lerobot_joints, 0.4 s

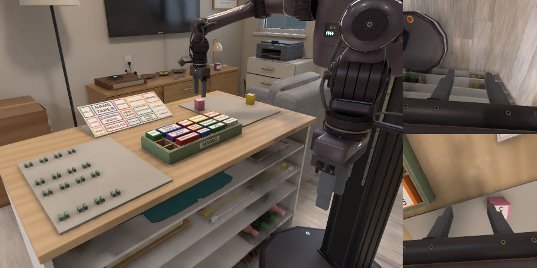R joints 88 95 -105 90 -73 0 -106, 339 -570 118, 0 0 -100, 19 -98 0, 57. L joints 106 69 -117 120 -77 -1 74, 389 297 168, 0 0 -100, 91 41 0, 51. Torso joints 769. Base. Camera 737 601 467, -30 -86 -41, -94 33 0
{"right_j1.pos": 88.4, "right_j2.pos": 94.6, "right_j3.pos": -105.1, "right_j4.pos": 89.7, "right_j5.pos": -72.9, "right_j6.pos": 0.5, "right_j7.pos": -105.7, "right_grip.pos": 52, "left_j1.pos": 106.3, "left_j2.pos": 68.9, "left_j3.pos": -116.8, "left_j4.pos": 120.0, "left_j5.pos": -77.0, "left_j6.pos": -0.6, "left_j7.pos": 74.1, "left_grip.pos": 46, "t1.pos": 769.3, "forward.pos": 0.0, "left.pos": 0.0, "turn_left.pos": 0.0}

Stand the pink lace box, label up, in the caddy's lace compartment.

{"right_j1.pos": 84.2, "right_j2.pos": 93.2, "right_j3.pos": -106.1, "right_j4.pos": 75.7, "right_j5.pos": -68.6, "right_j6.pos": 5.4, "right_j7.pos": -113.9, "right_grip.pos": 52, "left_j1.pos": 106.2, "left_j2.pos": 68.9, "left_j3.pos": -116.8, "left_j4.pos": 119.9, "left_j5.pos": -77.0, "left_j6.pos": -0.6, "left_j7.pos": 74.0, "left_grip.pos": 46, "t1.pos": 769.4, "forward.pos": 0.0, "left.pos": 0.0, "turn_left.pos": 0.0}
